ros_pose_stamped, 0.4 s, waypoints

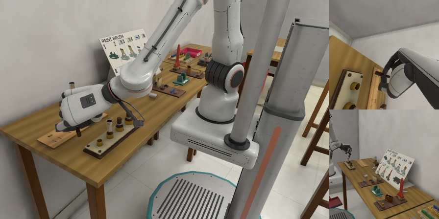R 430 409 93, 59 -26 -76, 46 89 5, 0, tips 24 51 154, 26 78 156, 9 64 89, -14 61 80, -31 59 73. Base. Camera -89 844 535, 36 -79 -49, -89 -45 8
pose: {position: {x: 0.4297, y: 0.4090, z: 0.0931}, orientation: {x: 0.230, y: 0.911, z: -0.056, w: 0.339}}
gripper: {position: 0.0000}
thumb: {thumb_x: 0.0244, thumb_y: 0.0514, thumb_z: 0.1540}
index: {index_x: 0.0263, index_y: 0.0784, index_z: 0.1562}
middle: {middle_x: 0.0094, middle_y: 0.0641, middle_z: 0.0895}
ring: {ring_x: -0.0141, ring_y: 0.0607, ring_z: 0.0798}
little: {little_x: -0.0312, little_y: 0.0595, little_z: 0.0727}
base: {forward: 0.0000, left: 0.0000, turn_left: 0.000}

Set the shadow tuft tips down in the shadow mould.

pose: {position: {x: 0.3940, y: 0.3821, z: 0.0932}, orientation: {x: 0.273, y: 0.822, z: -0.148, w: 0.477}}
gripper: {position: 0.0004}
thumb: {thumb_x: 0.0254, thumb_y: 0.0568, thumb_z: 0.1519}
index: {index_x: 0.0271, index_y: 0.0737, index_z: 0.1540}
middle: {middle_x: 0.0093, middle_y: 0.0640, middle_z: 0.0899}
ring: {ring_x: -0.0144, ring_y: 0.0605, ring_z: 0.0797}
little: {little_x: -0.0304, little_y: 0.0587, little_z: 0.0732}
base: {forward: -0.0001, left: 0.0001, turn_left: 0.000}
